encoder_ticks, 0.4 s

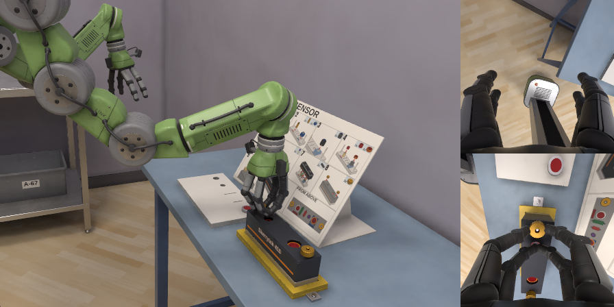R joints 21 16 21 76 120 148 95, 521 -368 94, 0 0 -100, 100 7 0, 19, tips 17 -17 146, 18 18 146, -18 5 145, -18 -4 146. L joints 31 -35 78 80 124 157 -166, 406 337 191, 19 -10 -98, 28 -95 15, 126, tips 18 74 147, 18 -74 147, -18 -74 147, -18 74 147. Torso joints 829. Base. Camera -13 -1125 598, 46 80 -38, 88 -47 6
2288,2225,2291,2913,3410,3731,3129,19,17,-17,146,18,18,146,-18,5,145,-18,-4,146,2399,1655,2937,2956,3456,3837,162,126,18,74,147,18,-74,147,-18,-74,147,-18,74,147,829,0,0,2048

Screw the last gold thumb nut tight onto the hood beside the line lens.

2289,2224,2286,2922,3402,3740,3177,3,18,6,135,15,-17,127,-18,-26,125,-18,26,125,2399,1654,2937,2956,3456,3837,162,126,18,74,147,18,-74,147,-18,-74,147,-18,74,147,829,0,0,2048
